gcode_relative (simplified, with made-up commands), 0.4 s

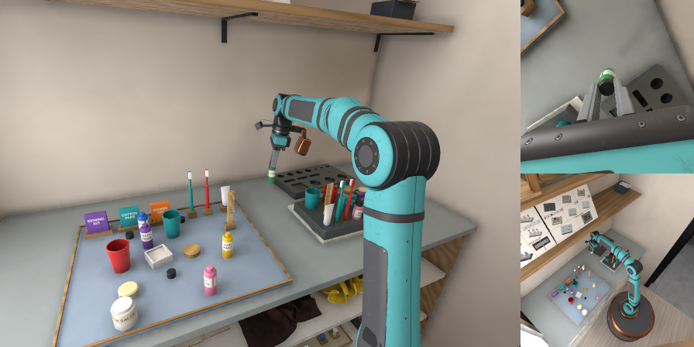R 787 -87 142, 5 14 -99, 93 -37 0, 22. Camera -88 405 557, 81 -41 -42, -43 -90 5

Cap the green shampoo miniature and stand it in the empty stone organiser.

G91 G1 X53.6 Y-62.5 Z-4.0 A0.0 B0.0 C0.0 S0.1
